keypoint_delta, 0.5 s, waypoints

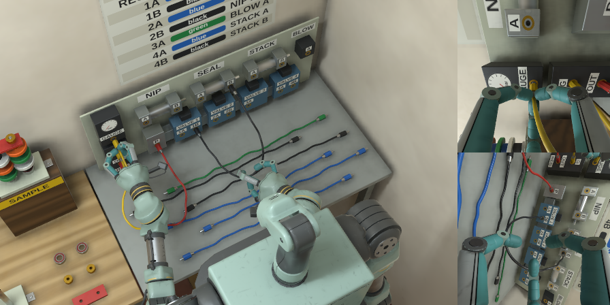R 47 1621 886, -62 42 66, -2 -85 52, 42, tips 0 -29 133, 25 15 133, -25 14 132. L -328 1554 935, -47 1 88, 44 87 23, 5, tips 0 11 133, 9 -6 133, -9 -5 133. Base. Camera 1761, -1 86 51, 100 1 0

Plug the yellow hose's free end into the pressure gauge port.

R500500500500504497500496502t500499500i500500500m500501500 L499499503502505500498497499t500483487i479513480m521512481 B500500500
